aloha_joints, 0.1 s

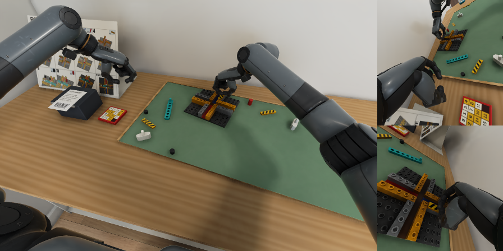R joints 72 23 -48 59 80 -65 -24, 713 18 37, 0 1 -100, 44 90 1, 0, tips 16 41 105, 24 48 107, 6 44 68, -13 40 59. L joints 36 82 -18 95 108 -75 -33, 575 378 125, 1 0 -100, -62 79 0, 7, tips 17 -30 107, 25 -63 109, 6 -44 75, -13 -40 67. Torso joints 503. Base. Camera 125 20 458, 66 16 -73, 24 -97 0
[0.627, 1.437, -0.310, 1.663, 1.883, -1.307, -0.576, 0.08, 0.017, -0.030, 0.107, 0.025, -0.063, 0.109, 0.006, -0.044, 0.075, -0.013, -0.040, 0.067, 1.262, 0.408, -0.844, 1.022, 1.394, -1.140, -0.410, 0.00, 0.016, 0.041, 0.105, 0.024, 0.048, 0.107, 0.006, 0.044, 0.068, -0.013, 0.040, 0.059, 0.503, 0.000, 0.000, 0.000]

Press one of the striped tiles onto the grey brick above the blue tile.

[0.629, 1.436, -0.311, 1.662, 1.882, -1.309, -0.575, 0.08, 0.017, -0.030, 0.107, 0.025, -0.063, 0.109, 0.006, -0.043, 0.074, -0.013, -0.040, 0.067, 1.265, 0.414, -0.844, 1.034, 1.388, -1.153, -0.393, 0.00, 0.019, 0.043, 0.104, 0.025, 0.049, 0.105, 0.006, 0.044, 0.071, -0.013, 0.040, 0.062, 0.503, 0.000, 0.000, 0.000]
